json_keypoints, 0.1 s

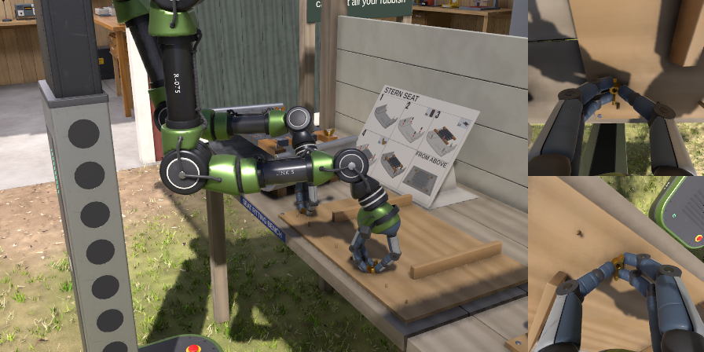R 413 -428 786, -2 2 -100, -61 79 3, 5, tips 0 -10 143, 12 17 146, -12 7 146. L 434 -99 787, 0 3 -100, -15 -99 -3, 4, tips 0 11 145, 12 -10 147, -12 -10 146. Base. Camera -248 -1276 1401, 40 85 -36, 90 -43 -2
{"right": {"points": [415.6, -430.8, 905.9, 420.8, -437.8, 785.5, 405.5, -418.0, 786.3], "thumb": [0.0, -10.3, 143.5], "index": [11.5, 16.6, 145.7], "middle": [-11.5, 7.1, 145.5]}, "left": {"points": [433.6, -102.8, 906.6, 431.9, -110.7, 786.2, 435.5, -86.7, 787.1], "thumb": [0.0, 11.4, 144.7], "index": [11.5, -10.3, 146.6], "middle": [-11.5, -9.6, 146.1]}, "base": [0.0, 0.0, 0.000]}

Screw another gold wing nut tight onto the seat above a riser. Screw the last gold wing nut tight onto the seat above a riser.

{"right": {"points": [415.1, -431.2, 911.0, 418.7, -436.0, 790.7, 406.5, -420.2, 791.4], "thumb": [0.0, -2.1, 140.0], "index": [11.5, 8.8, 143.6], "middle": [-11.5, -0.5, 142.6]}, "left": {"points": [434.0, -102.7, 912.9, 432.5, -108.3, 792.6, 435.5, -88.5, 793.3], "thumb": [0.0, -0.4, 140.0], "index": [11.5, -0.3, 142.7], "middle": [-11.5, -0.9, 142.4]}, "base": [0.0, -0.1, 0.000]}
